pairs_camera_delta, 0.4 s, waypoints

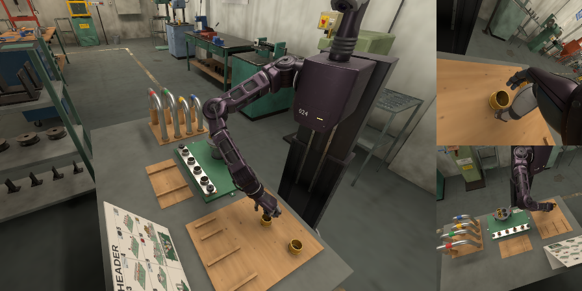R 183 255 790, -1 79 61, 95 19 -24, 55, tips 13 5 105, 20 73 105, 5 72 105, -8 33 55, -18 33 50. Base. Camera 741, 1 -80 -60

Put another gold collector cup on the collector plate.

position x=+4 y=+9 z=-4 rotation rx=-0.4 ry=-1.5 rz=-0.8 grip=+1 thumb thumb_x=+0 thumb_y=-1 thumb_z=+0 index index_x=+0 index_y=+0 index_z=+0 middle middle_x=+0 middle_y=+0 middle_z=+0 little little_x=+0 little_y=+0 little_z=+0 | base forward=+0 left=+0 turn_left=+0.0
